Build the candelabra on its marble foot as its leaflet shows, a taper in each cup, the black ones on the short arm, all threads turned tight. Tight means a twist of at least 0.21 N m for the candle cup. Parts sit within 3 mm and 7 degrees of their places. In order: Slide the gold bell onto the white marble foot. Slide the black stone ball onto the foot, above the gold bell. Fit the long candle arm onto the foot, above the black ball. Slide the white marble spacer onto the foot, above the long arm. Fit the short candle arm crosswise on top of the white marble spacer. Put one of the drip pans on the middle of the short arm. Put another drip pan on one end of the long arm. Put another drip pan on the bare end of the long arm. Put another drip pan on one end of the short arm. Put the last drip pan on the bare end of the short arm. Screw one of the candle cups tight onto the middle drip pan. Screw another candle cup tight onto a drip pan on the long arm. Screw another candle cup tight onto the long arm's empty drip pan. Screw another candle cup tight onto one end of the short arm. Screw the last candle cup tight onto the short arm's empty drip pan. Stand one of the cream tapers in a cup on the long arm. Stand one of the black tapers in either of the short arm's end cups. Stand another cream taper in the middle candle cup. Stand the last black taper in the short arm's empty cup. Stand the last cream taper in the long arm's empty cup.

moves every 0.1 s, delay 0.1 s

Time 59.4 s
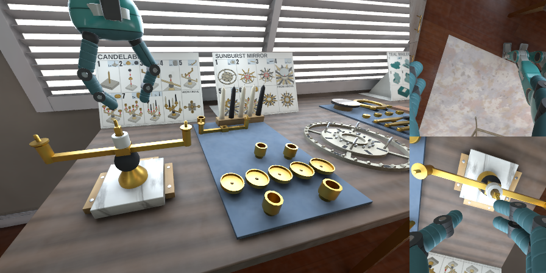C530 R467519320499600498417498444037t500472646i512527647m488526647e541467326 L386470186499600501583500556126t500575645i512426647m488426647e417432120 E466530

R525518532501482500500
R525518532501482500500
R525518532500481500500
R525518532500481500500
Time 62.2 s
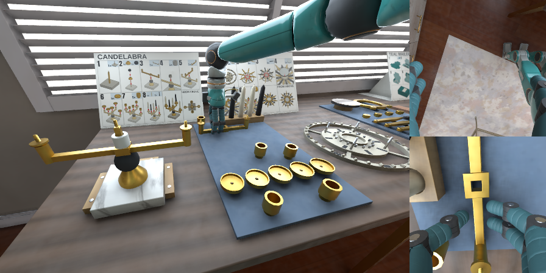C530 R510563376500600500522500402020t500481645i512518646m488519646e561485325 L386470186499600501583500556126t500575645i512426647m488426647e417432120 E466530

Rt500502500i500497500m500497500
Rt500500502i500499502m500499502
R500501500t500499501i500500501m500501501
Rt500512495i500490496m500491496
Rt500523488i500481492m500482492
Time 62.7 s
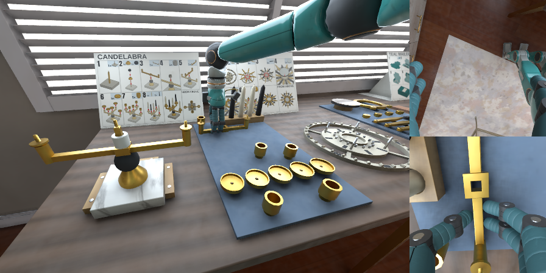C530 R510563376500600500522500402012t500485645i512514646m488515646e561485325 L386470186499600501583500556126t500575645i512426647m488426647e417432120 E466530

Rt500524488i500481492m500481492
R500499500t500522489
R500493500i500482492
R500486500500501501500i500481491
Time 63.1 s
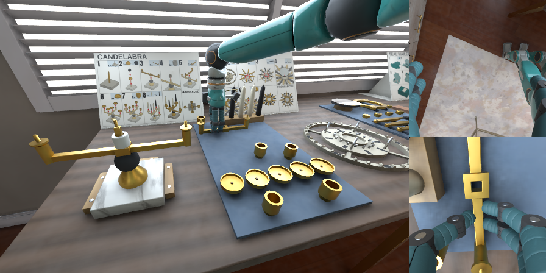C530 R510563376500600500522500402006t500489643i512512646m488512645e561485325 L386470186499600501583500556126t500575645i512426647m488426647e417432120 E466530

R500477500500506501500
R499473498500512500500
R493471493500516499500
R487473486500518499500
